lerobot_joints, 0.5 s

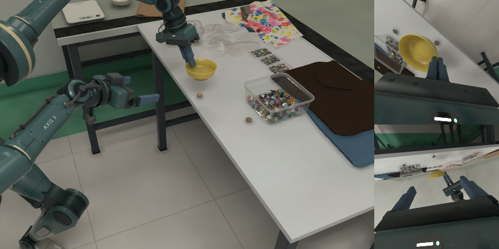R joints 90 -2 -87 90 48 -35 46, 438 283 150, 34 86 -38, -93 37 1, 110. L joints -22 117 14 85 113 -62 71, 496 515 117, 35 3 -94, -87 39 -31, 3. Torso joints 190. Camera 863 -430 723, -28 71 -65, 93 37 0
{"right_j1.pos": 89.6, "right_j2.pos": -2.4, "right_j3.pos": -87.0, "right_j4.pos": 90.0, "right_j5.pos": 48.0, "right_j6.pos": -34.6, "right_j7.pos": 46.3, "right_grip.pos": 100, "left_j1.pos": -22.4, "left_j2.pos": 117.3, "left_j3.pos": 14.3, "left_j4.pos": 85.1, "left_j5.pos": 113.3, "left_j6.pos": -62.2, "left_j7.pos": 70.5, "left_grip.pos": 3, "t1.pos": 189.5}

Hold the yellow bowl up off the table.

{"right_j1.pos": 89.6, "right_j2.pos": -2.4, "right_j3.pos": -87.0, "right_j4.pos": 90.0, "right_j5.pos": 47.9, "right_j6.pos": -34.7, "right_j7.pos": 46.4, "right_grip.pos": 100, "left_j1.pos": -16.7, "left_j2.pos": 112.3, "left_j3.pos": 16.2, "left_j4.pos": 95.2, "left_j5.pos": 113.7, "left_j6.pos": -66.1, "left_j7.pos": 55.9, "left_grip.pos": 0, "t1.pos": 189.5}
